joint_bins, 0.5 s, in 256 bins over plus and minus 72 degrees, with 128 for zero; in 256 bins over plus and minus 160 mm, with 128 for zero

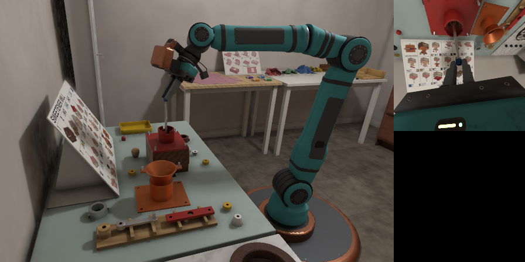R joints 23 -15 106 22 58 -38, 600 -150 257, 59 9 -80, -16 99 0, 14. Base. Camera 957 650 506, -47 -79 -39, -87 50 4

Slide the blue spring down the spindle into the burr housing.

128 128 130 128 127 127 14 128 128 128
